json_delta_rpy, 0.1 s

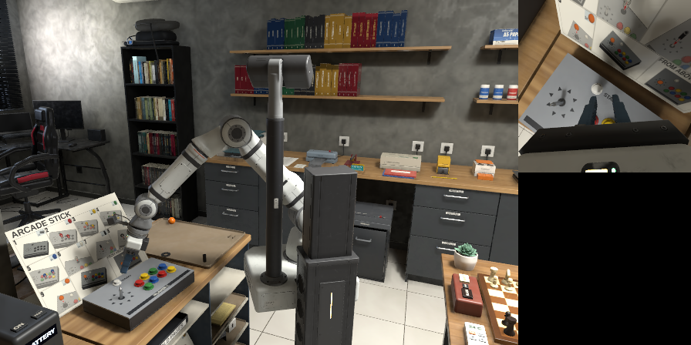R 34 630 901, -1 38 -93, 100 3 0, 28. Base. Camera -1149 393 1533, 95 -17 -27, -18 -98 0

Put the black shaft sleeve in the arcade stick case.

{"arm": {"position": {"x": 12.9, "y": -20.9, "z": -0.7}, "rotation": {"roll": -0.3, "pitch": 0.0, "yaw": -1.2}}}
